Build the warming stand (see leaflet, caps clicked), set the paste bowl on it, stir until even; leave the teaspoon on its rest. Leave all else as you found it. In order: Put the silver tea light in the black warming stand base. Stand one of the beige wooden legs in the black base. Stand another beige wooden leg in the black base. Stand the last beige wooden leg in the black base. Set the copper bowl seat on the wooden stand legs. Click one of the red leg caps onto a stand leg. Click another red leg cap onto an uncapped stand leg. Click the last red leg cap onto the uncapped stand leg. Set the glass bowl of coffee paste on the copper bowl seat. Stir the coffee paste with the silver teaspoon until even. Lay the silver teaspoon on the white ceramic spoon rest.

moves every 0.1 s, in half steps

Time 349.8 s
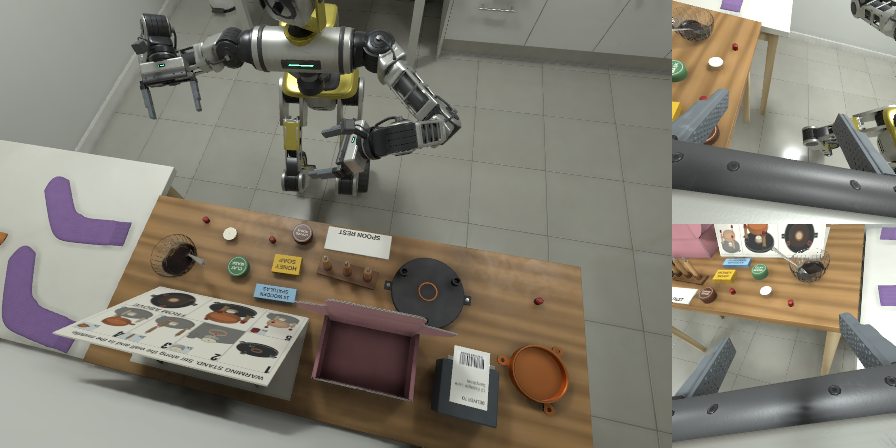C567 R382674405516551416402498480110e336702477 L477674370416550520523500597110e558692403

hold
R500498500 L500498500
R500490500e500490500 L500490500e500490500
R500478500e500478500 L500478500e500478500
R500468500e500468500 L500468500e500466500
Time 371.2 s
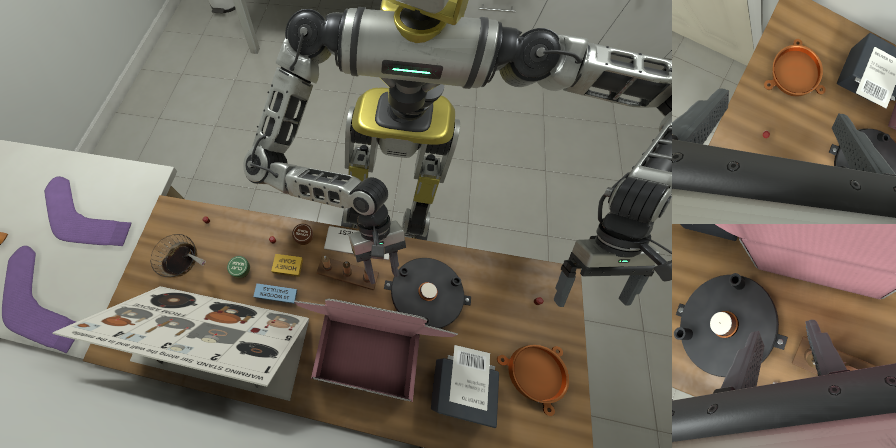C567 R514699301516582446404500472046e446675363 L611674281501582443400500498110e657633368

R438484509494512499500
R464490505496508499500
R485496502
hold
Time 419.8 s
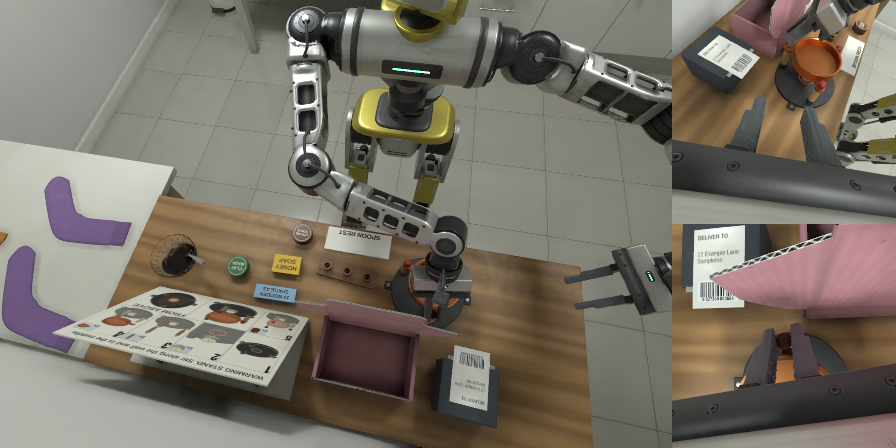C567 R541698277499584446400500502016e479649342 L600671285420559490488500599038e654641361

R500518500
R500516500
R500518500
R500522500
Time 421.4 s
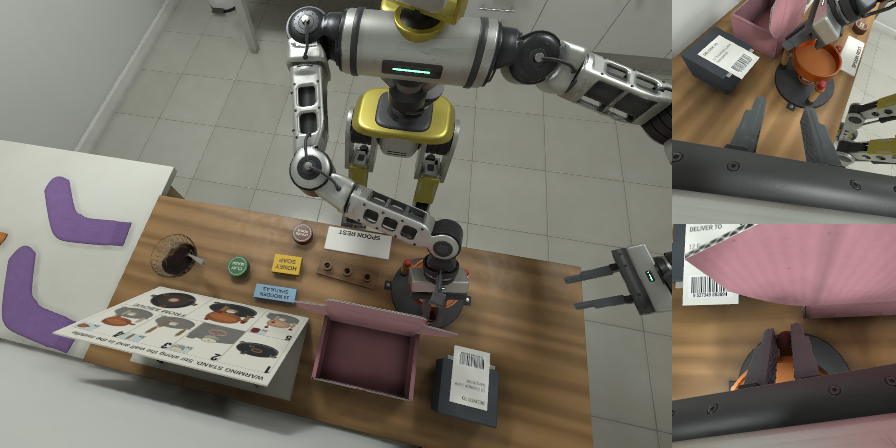C567 R541703277499583444400500502016e479651342 L600671285420559491488500599038e654641361

hold
hold
R500500500500500500522
hold
hold
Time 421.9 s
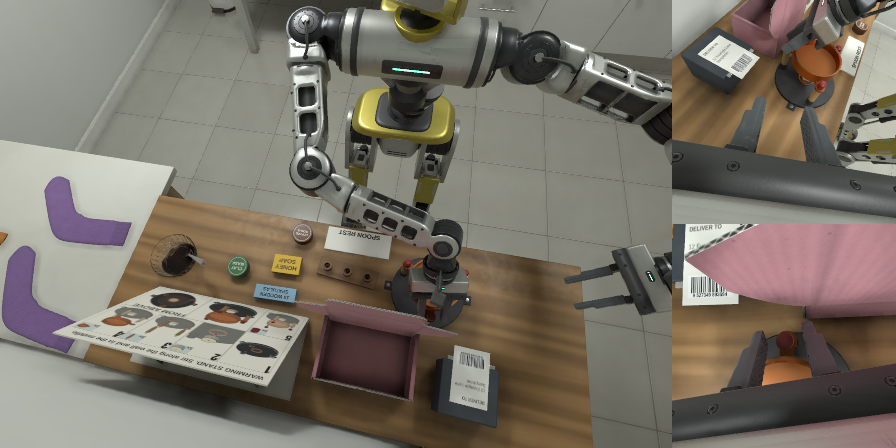C567 R541703277499583444400500502038e479651342 L600671285420559490488500599038e654641361

hold
R500498500
R500486500502500499500
R496472501
R480460507502504499500
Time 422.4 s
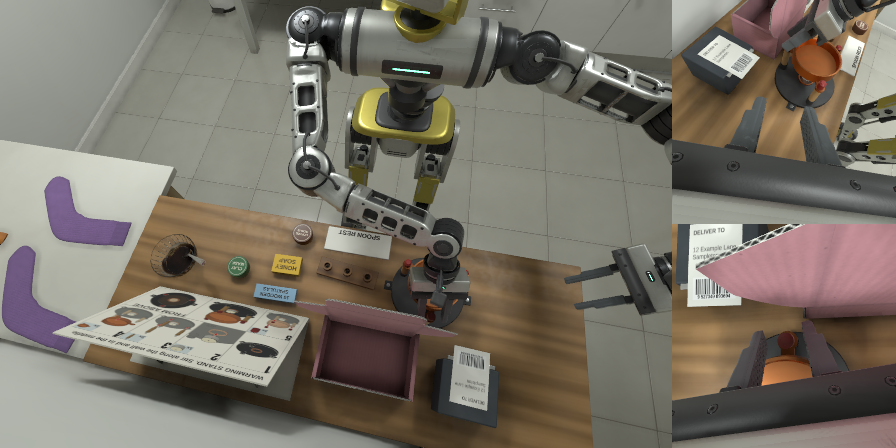C567 R541700277500584445400501502038e478650342 L600671285420559490488500599038e654641361

R457456514500508498500
R429462521500510498500
R406474528501512496500
R397484531501512496500
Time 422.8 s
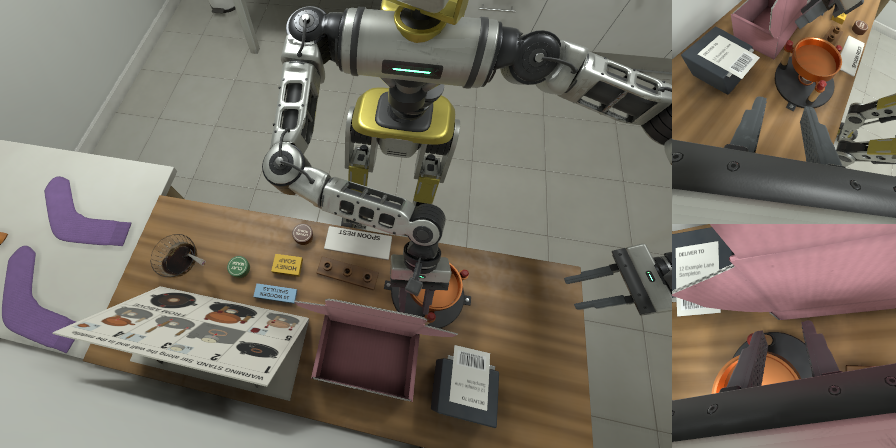C567 R527692281497584446400503509038e464648343 L600671285420559491488500599038e654641361

R395492531501512496500
R395496531501514496500
R395498533501514496500
R395500533501514496500
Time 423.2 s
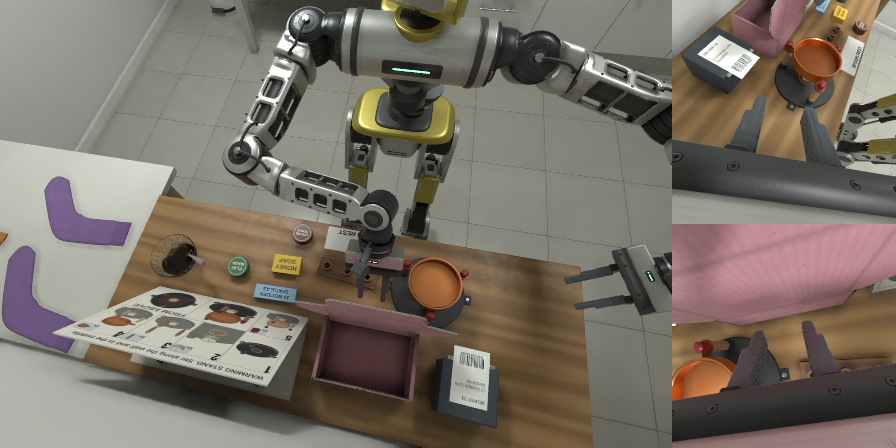C567 R505690288495584446402506518038e443648350 L600671285420559491488500599038e654641361

R395502533501514496500
R395504531503512497500
R395504531503512497500
R397504531501514496500
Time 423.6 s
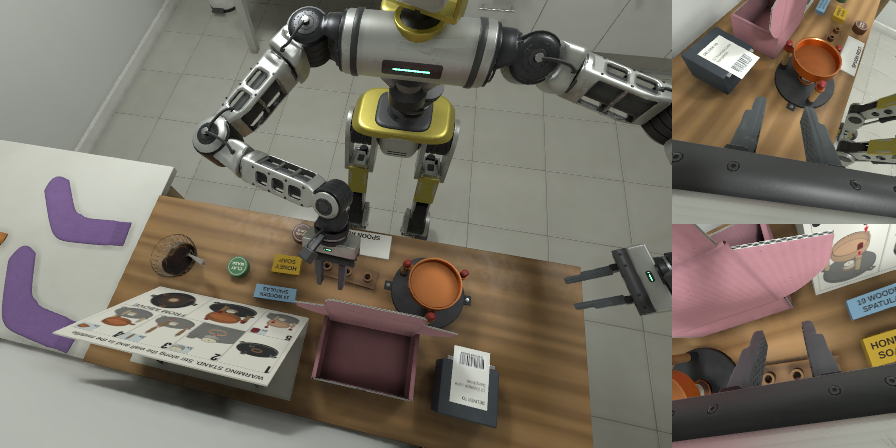C567 R485691294493585447404508526038e426648363 L600671285420559491488500599038e654641361

R397506533501514496500e434486574
R395506533501512496500
R395506531500512498500
R397508533501514496500
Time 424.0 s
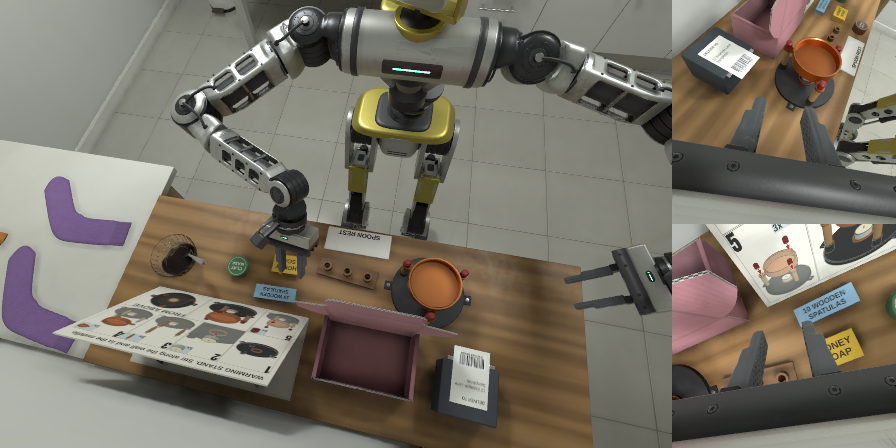C567 R460692302490585449408511537038e413646380 L600671285420559491488500599038e654641361

R397508531501514496500
R397508531501512496500
R397508533501512496500
R395508533501514496500
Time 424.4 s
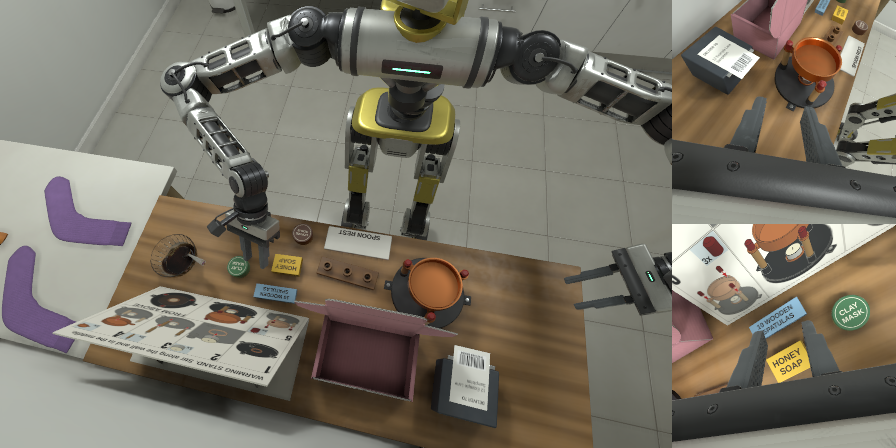C567 R441693308488586450411514544038e406642397 L600671285420559491488500599038e654641361

R395510531501514496500
R395510531501512496500
R397510533501512496500
R397508533500514498500
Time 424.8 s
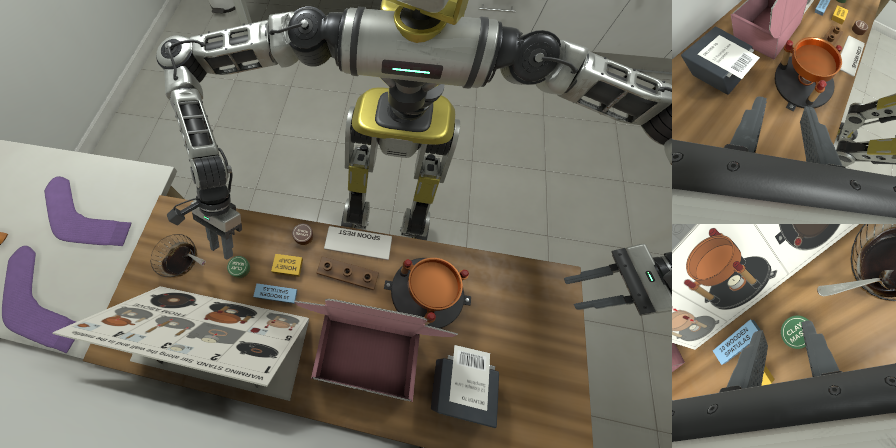C567 R416695316486586452417517554038e403637411 L600671285420559491488500599038e654641361

R397510531500514498500
R395510531501512496500
R395512533501512496500
R397512533501514496500
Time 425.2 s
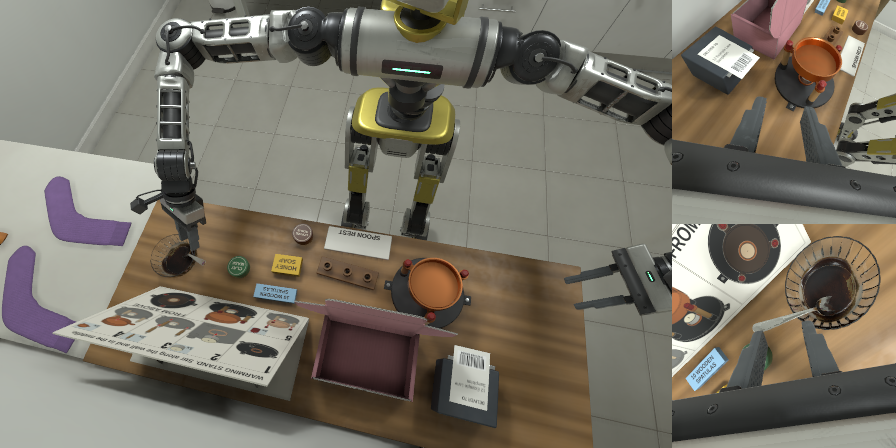C567 R393698323484587454423518561038e403634419 L600671285420559491488500599038e654641361

R399512532501514496500
R399512532501512496500
R403510531501512496500
R424510524500510498500
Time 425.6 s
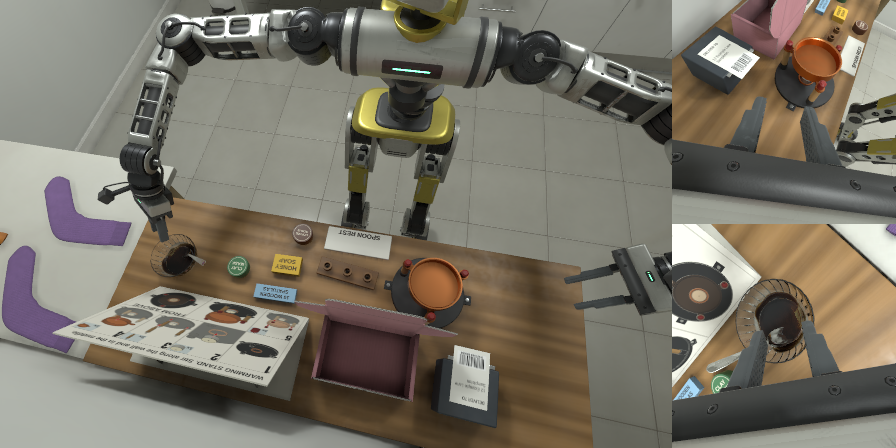C567 R372700330482588456430520568038e403633421 L600671285420559490488500599038e654641361

R448506516500506500500
R475504508500504500500
R491500502
hold
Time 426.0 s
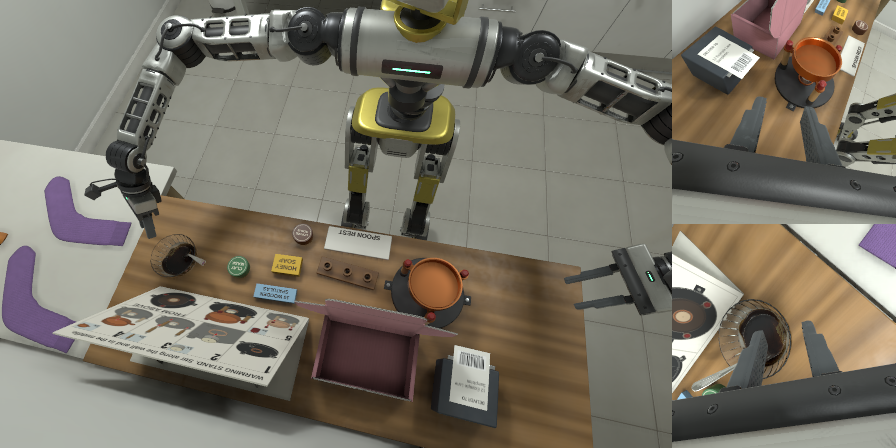C567 R365701332481588456432521571038e403634420 L600671285420559490488500599038e654641361

hold
R501520496500500500494
R501544494
R504564491
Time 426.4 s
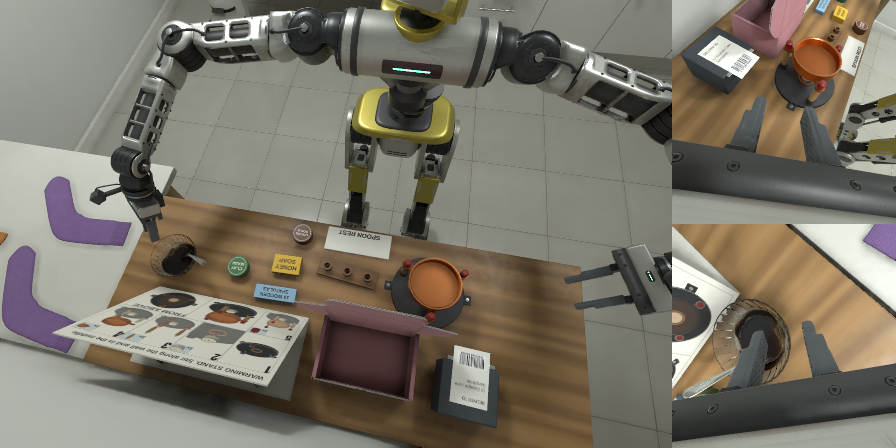C567 R365705331481588456432521571038e403635419 L600671285420559490488500599038e654641361

R507572489
R506560491e502516478
R505540495e499508479
R503516497
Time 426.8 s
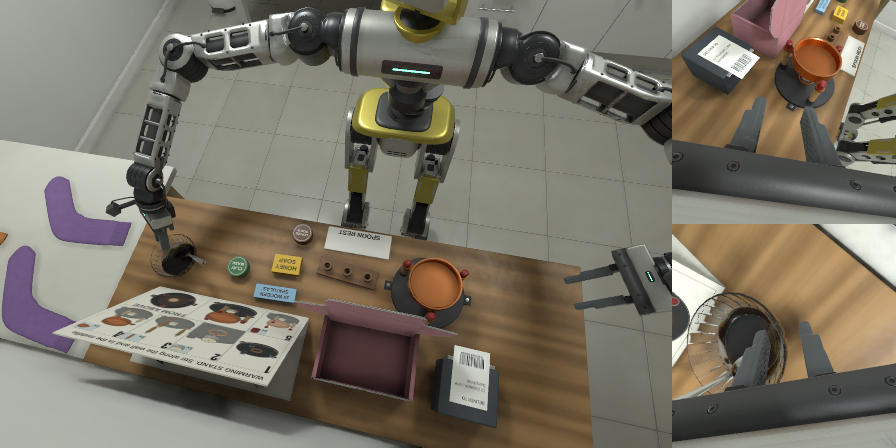C567 R367718329481588456432521571032e403639414 L600671285420559491488500599038e654641361

hold
hold
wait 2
R500500500500500500468
hold
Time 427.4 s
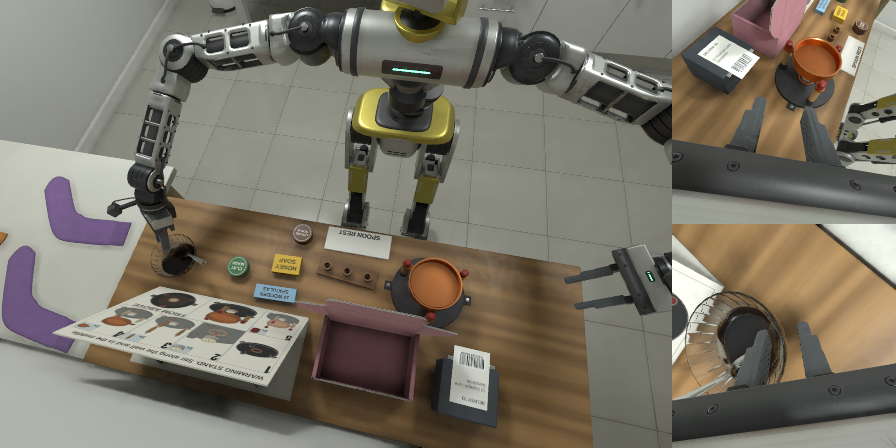C567 R367718329481588456432521571014e403639413 L600671285420559490488500599038e654641361

hold
hold
R504490499500498500500
R509474498
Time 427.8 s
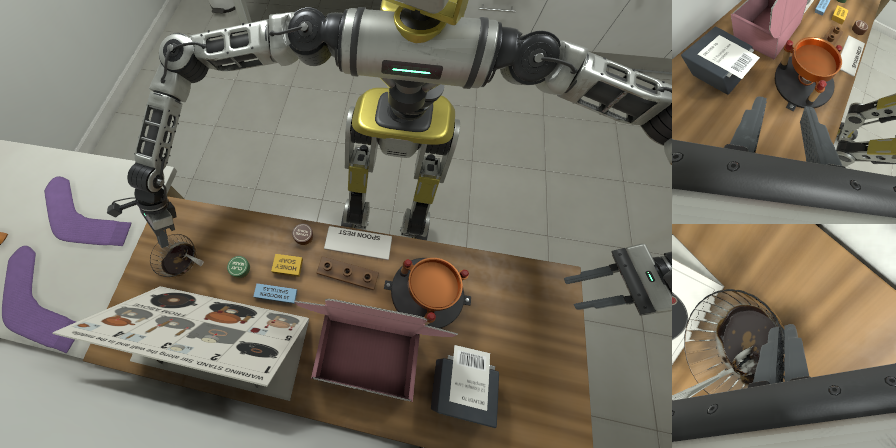C567 R367718330481588456432520571004e403639414 L600671285420559490488500599038e654641361

R529460493498494500500
R559458486499488498500
R581462482499484498500
R590466478498484500500
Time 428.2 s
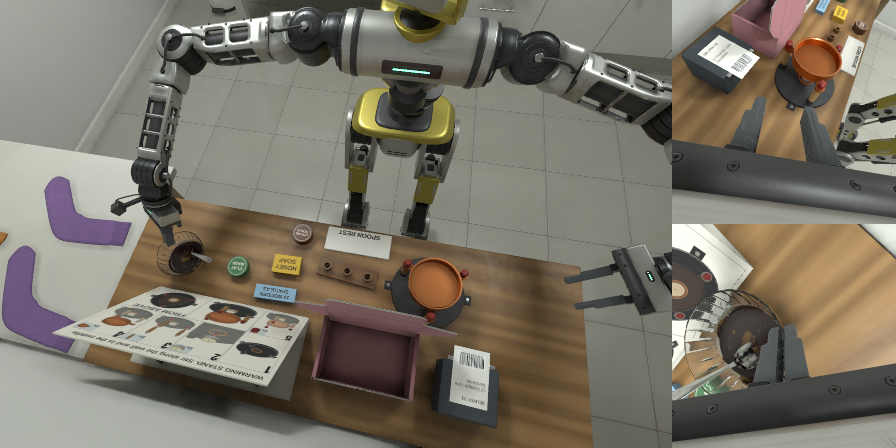C567 R378710327485588455427521565004e403636417 L600671285420559491488500599038e654641361

R592470478500484500500
R592472478500484500500
R592476478499484498500
R594478479499484498500
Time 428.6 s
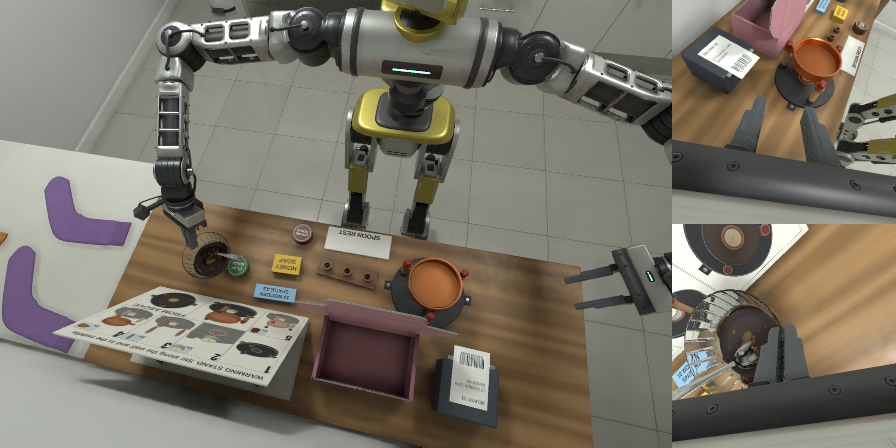C567 R397704322490588454420520556004e403635417 L600671285420559491488500599038e654641361

R594478479499484498500
R594478481500484500500
R594478481500482500500
R594478479499482498500
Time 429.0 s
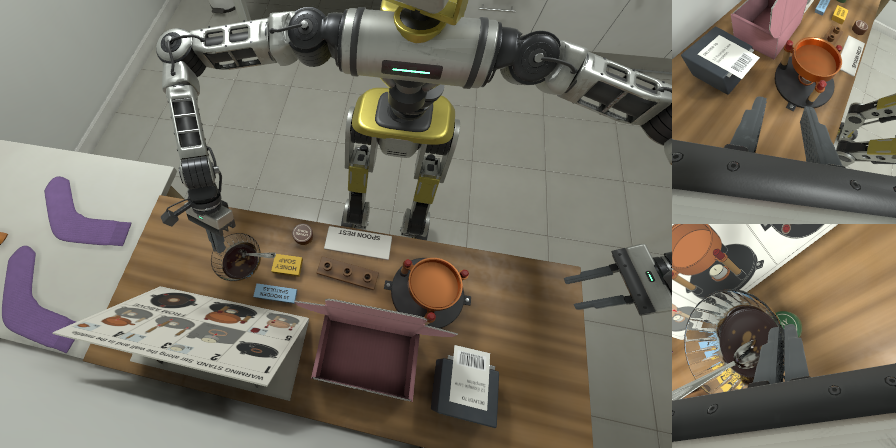C567 R417700318495588453413520546004e403637413 L600671285420559491488500599038e654641361

R594480479499484498500
R594482479500484500500e503506455
R594480479500484498500e507508450
R594480479499484498500e509510451
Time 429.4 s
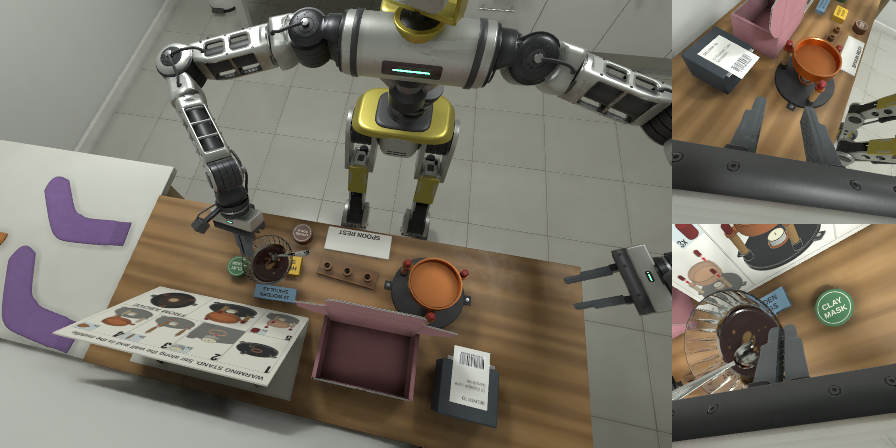C567 R437695313501588453409520535004e404639404 L600671285420559491488500599038e654641361

R596484481499484498500
R594482481499482498500
R594482481500482498500
R594482481500484500500
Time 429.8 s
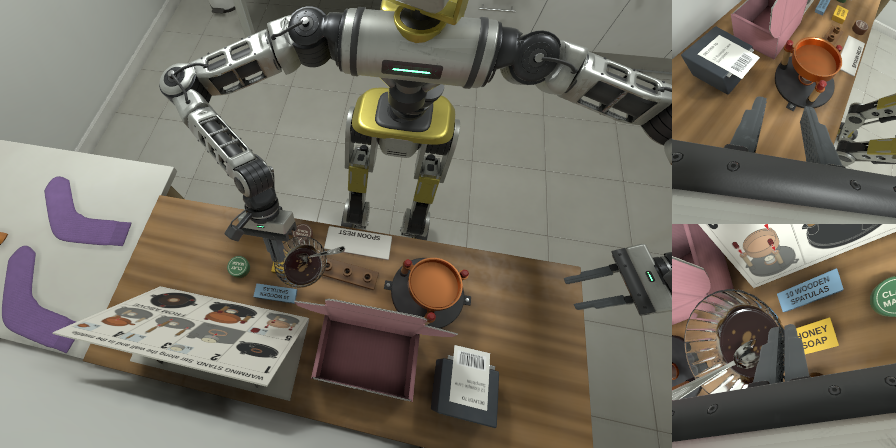C567 R457692309508588453405521524004e407642391 L600671285420559491488500599038e654641361

R594484479498484500500
R594484479499484498500
R594484479500484498500
R596484481500484498500e545502429
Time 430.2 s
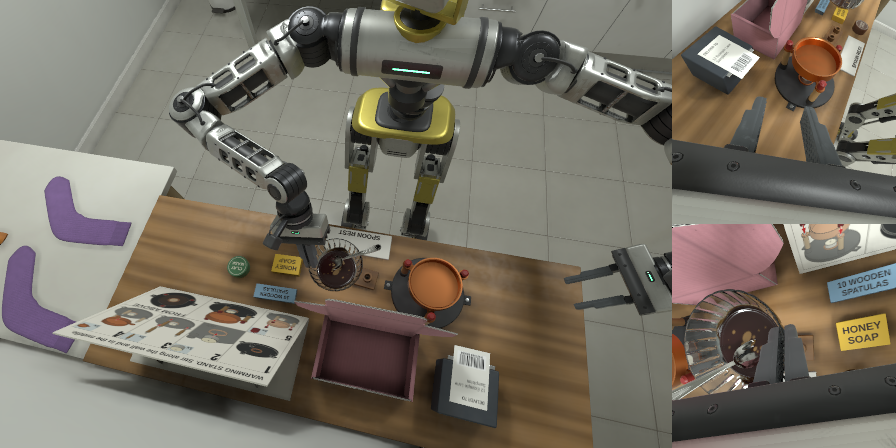C567 R477689305513588455403521512004e415645376 L600671285420559491488500599038e654641361

R596486481499484498500e548496432
R594486481498484500500e554502435
R594486481498484500500e557502438
R596488481500484498500
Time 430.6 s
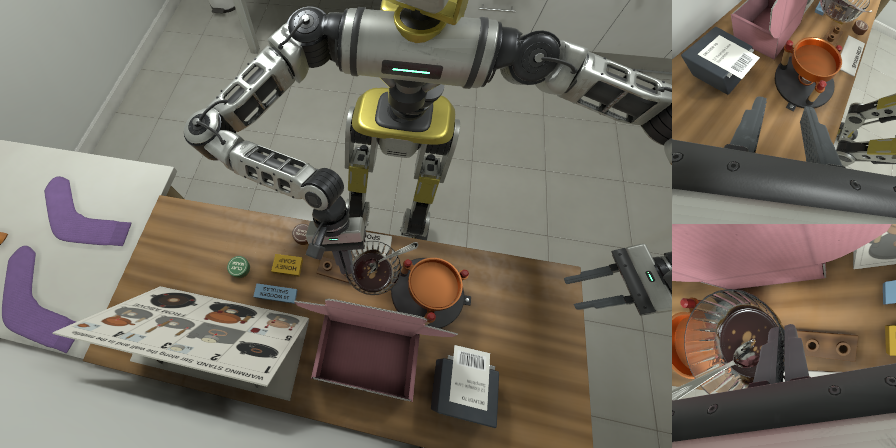C567 R498686300518588456402521501004e426645362 L600671285420559490488500599038e654641361

R596490481500482498500 L500500500
R594490481499482498500
R594492481499484498500
R594496481500484498500
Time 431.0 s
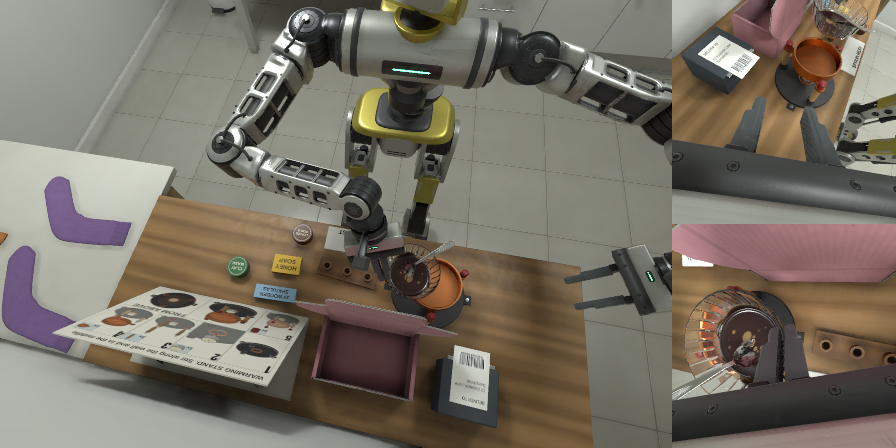C567 R518685296524588459403521488004e440645351 L600671285420559490488500599038e654641361

R583504484500486500500
R561514489498490500500
R534514494499494498500
R513508497
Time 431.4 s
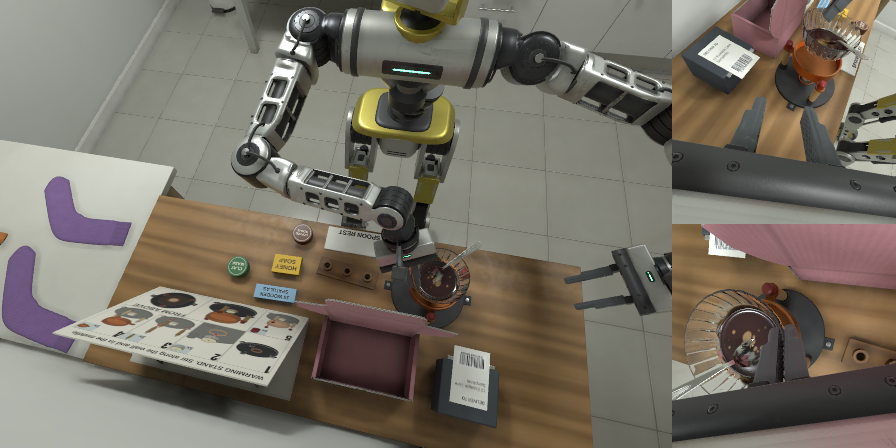C567 R531687293527588461404521481004e451646346 L600671285420559490488500599038e654641361

hold
hold
hold
R500508502500498500500
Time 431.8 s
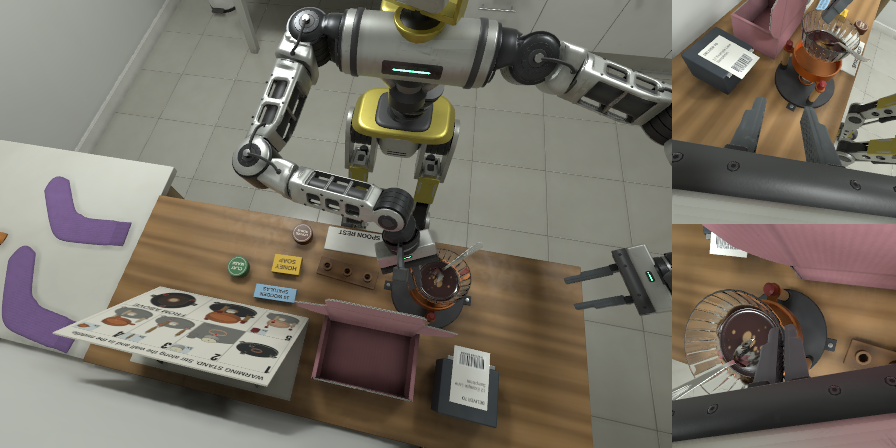C567 R532687293528588461404521481004e452646346 L600671285420559491488500599038e654641361

R500518502
R500524500
R500524500
R500524500
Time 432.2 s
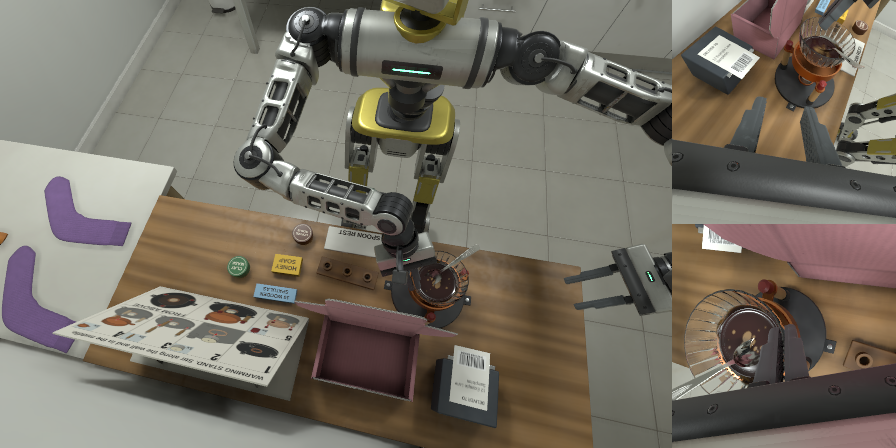C567 R532692293527588461404521480004e452649346 L600671285420559491488500599038e654641361

R500520500
R500514500
R500510502
R500508502
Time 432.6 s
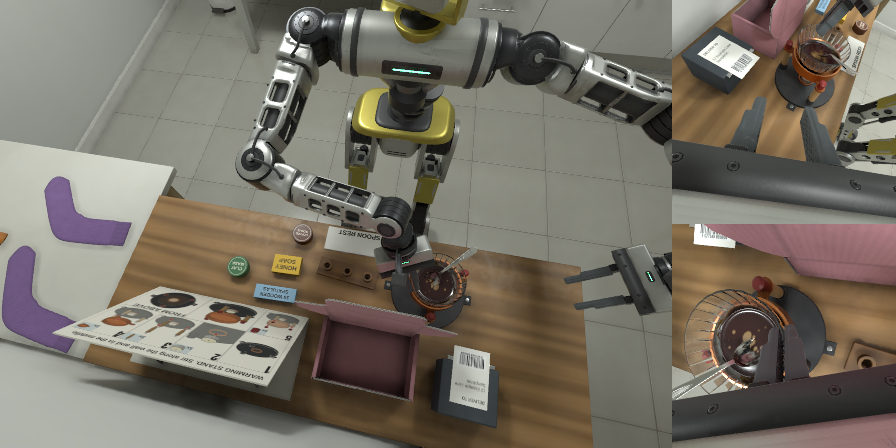C567 R532696293528588461404521480004e452651347 L600671285420559491488500599038e654641361

R500506500
R500502500
hold
hold
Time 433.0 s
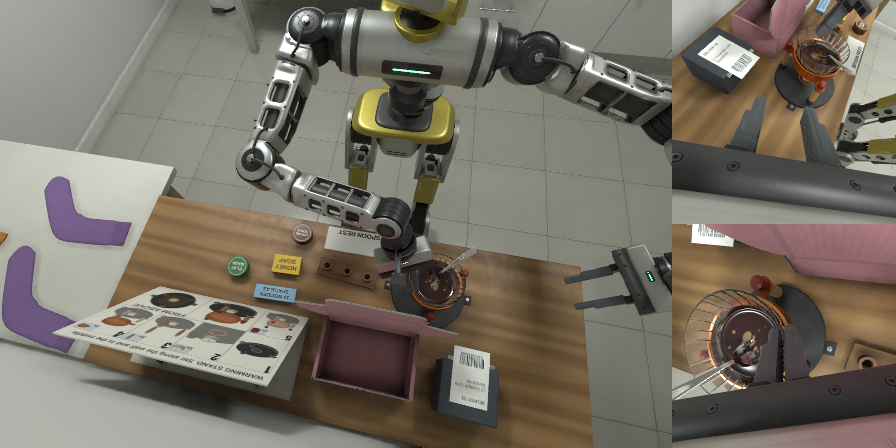C567 R532696293528588461404521480004e452651347 L600671285420559490488500599038e654641361

R500502500502500500538 L485500509501496496500
R500498500 L468498519504490491500
R496484499 L448496532506484483500
R492470498 L434496541507480479500
